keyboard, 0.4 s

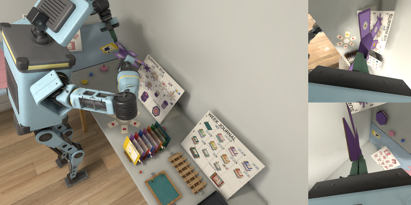R -56 872 1123, -7 27 96, -43 86 -28, 1. L -132 802 1198, 41 89 -22, 91 -37 18, 0. Base. Camera 1267, 10 74 66, 99 -13 0

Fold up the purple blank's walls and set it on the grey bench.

R> x1 L> d59 f28 s3
